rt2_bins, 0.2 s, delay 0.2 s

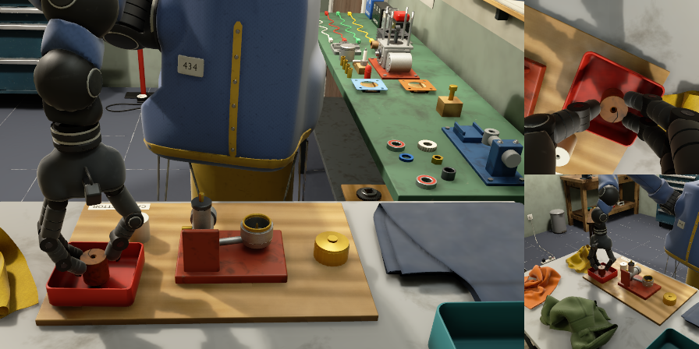R 715 -10 68, 0 0 -100, 58 -82 0, 28, tips 0 -26 176, 15 25 178, -15 25 178. Camera 1281 349 563, -85 -17 -49, -22 98 3

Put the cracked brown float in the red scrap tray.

0 129 128 127 128 128 128 202 128 125 128 128 132 128 128 132 128
